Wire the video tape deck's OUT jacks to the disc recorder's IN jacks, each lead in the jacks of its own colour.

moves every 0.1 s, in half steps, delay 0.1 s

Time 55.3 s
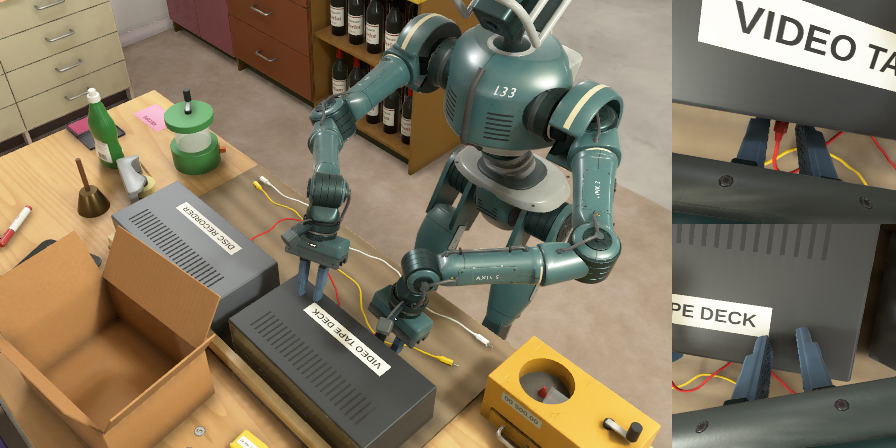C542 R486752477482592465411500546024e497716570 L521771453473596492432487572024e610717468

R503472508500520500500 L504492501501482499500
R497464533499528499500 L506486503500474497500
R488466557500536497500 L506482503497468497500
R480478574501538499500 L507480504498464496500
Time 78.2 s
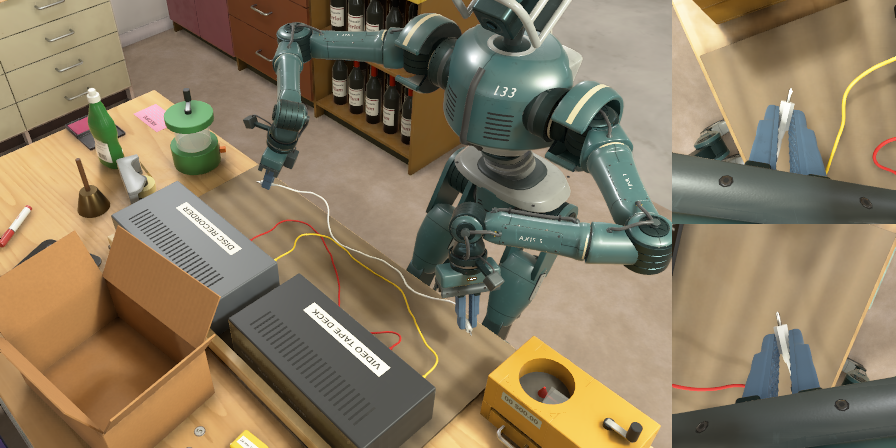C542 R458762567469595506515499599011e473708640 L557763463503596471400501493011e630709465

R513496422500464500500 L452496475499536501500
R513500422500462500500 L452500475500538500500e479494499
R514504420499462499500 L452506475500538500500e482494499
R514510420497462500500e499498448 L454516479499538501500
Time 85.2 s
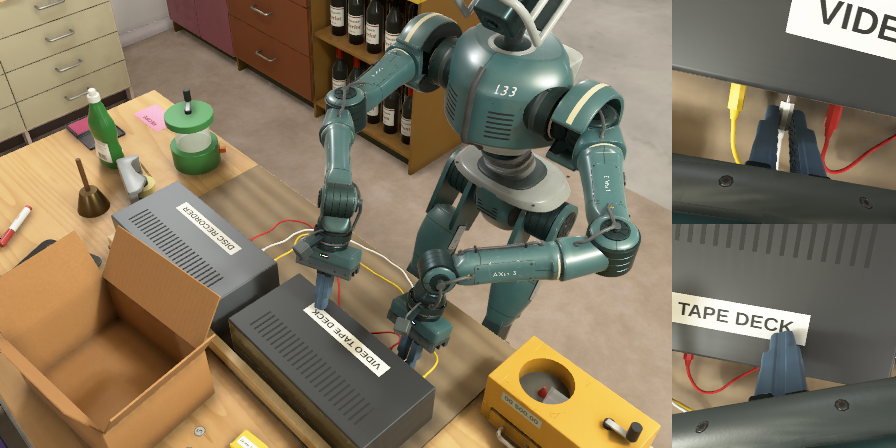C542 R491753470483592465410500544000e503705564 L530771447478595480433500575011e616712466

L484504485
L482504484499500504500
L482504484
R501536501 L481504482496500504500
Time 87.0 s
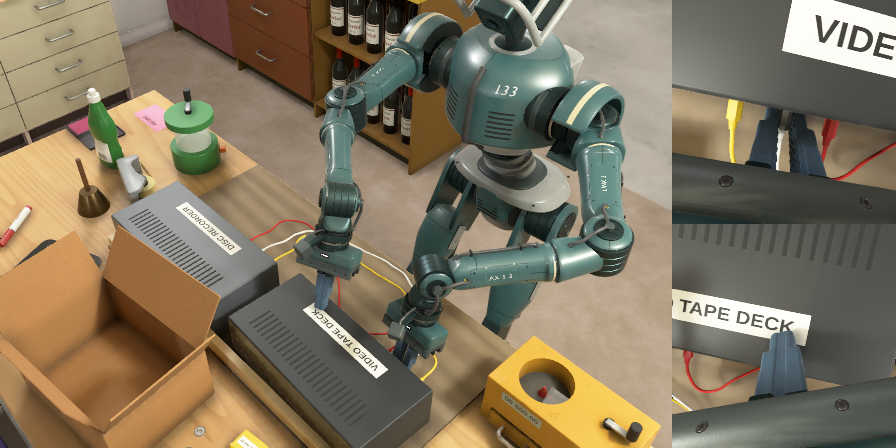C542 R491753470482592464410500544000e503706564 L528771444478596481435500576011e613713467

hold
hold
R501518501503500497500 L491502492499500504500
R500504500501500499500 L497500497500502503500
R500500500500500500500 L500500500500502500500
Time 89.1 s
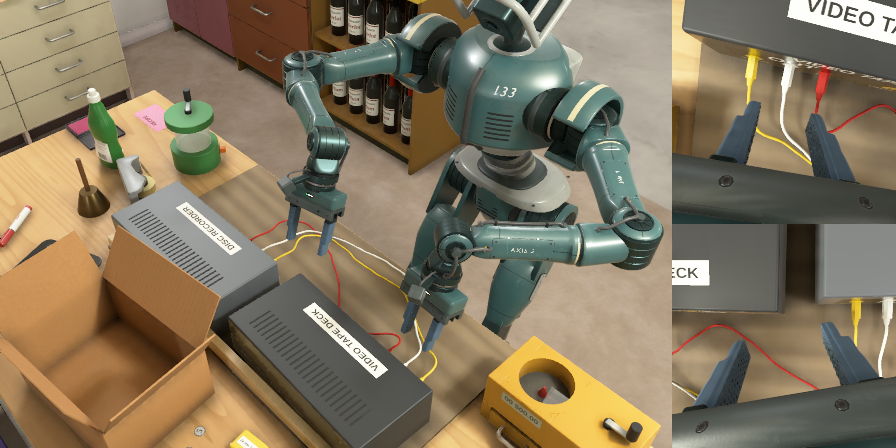C542 R482743507478593470420500560069e477699599 L537754451476595479436500577053e626705465

R470500595504512498500 L529474524499500501500
R472500589504512498500 L526476522e528484502
R475502580503512497500 L525478520
R477502569503512497500 L522480518499500501500
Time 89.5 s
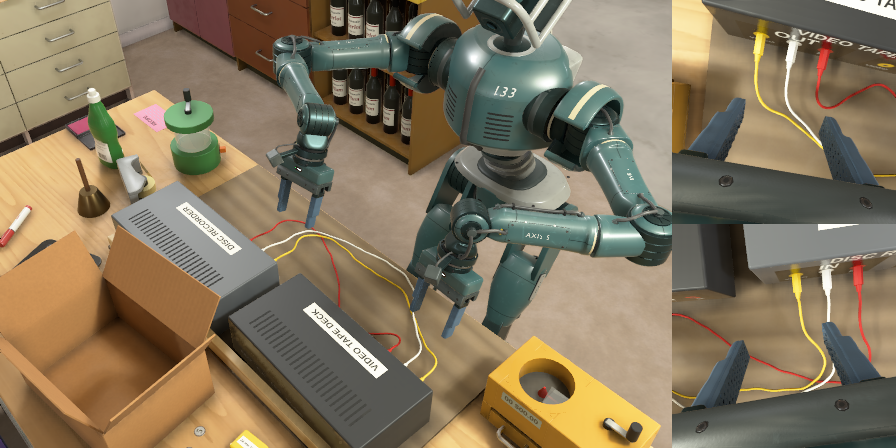C542 R476743527476593473426500567069e472700616 L543749456475594478436500577070e632702465

R484500553501512499500 L516486515
R489500536503510500500 L512492508
R492500523503506500500 L506494505
hold
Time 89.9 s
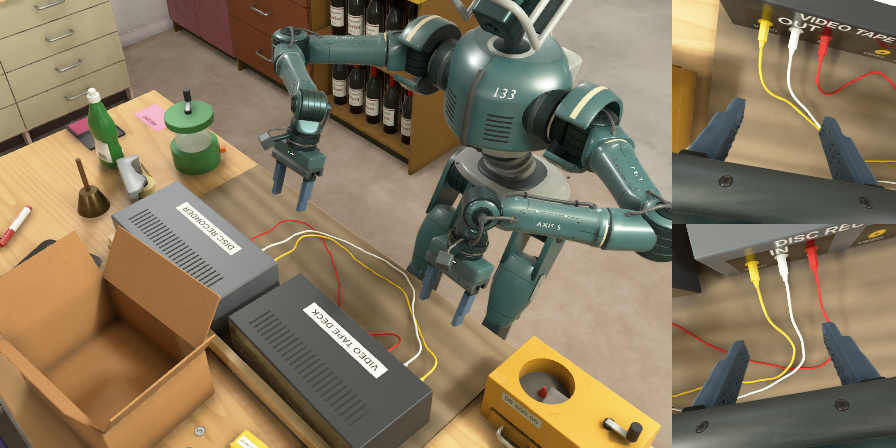C542 R473743537475594477432500573069e472700624 L546746459474594478436500577070e635702466

hold
hold
hold
hold
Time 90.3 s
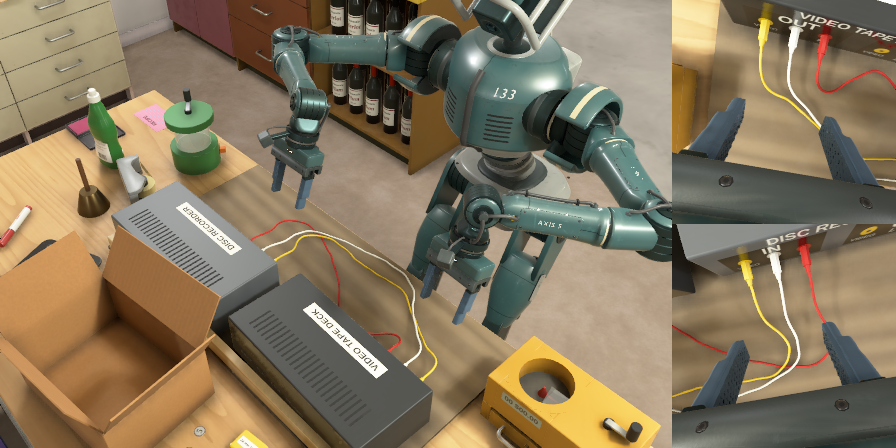C542 R473743538475594477432500573069e472700624 L546745459474594478436500577070e635702466

hold
hold
hold
hold
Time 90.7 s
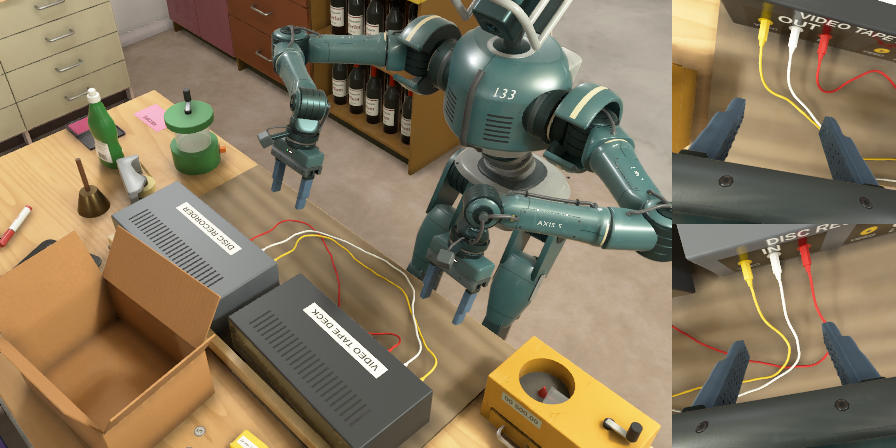C542 R473743538475594477432500573069e472700624 L546745459474594478436500577070e635702466

hold
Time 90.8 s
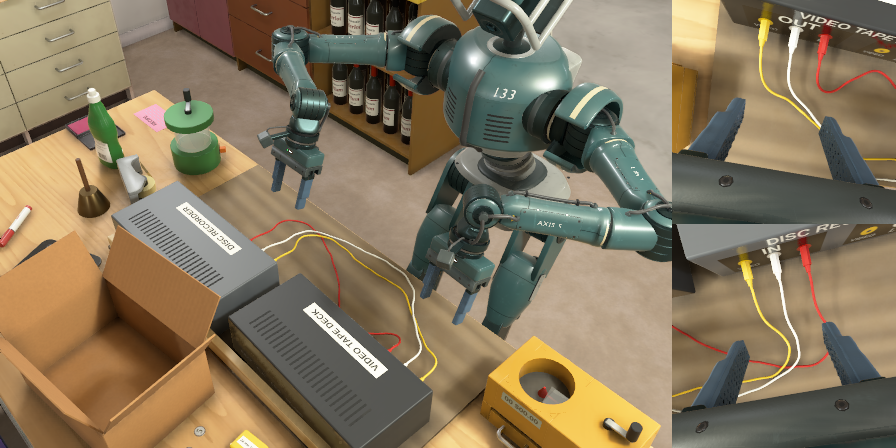C542 R473743538475594477432500573069e472700624 L546745459474594478436500577070e635702466

hold
hold
hold
hold
hold
R499500501
done
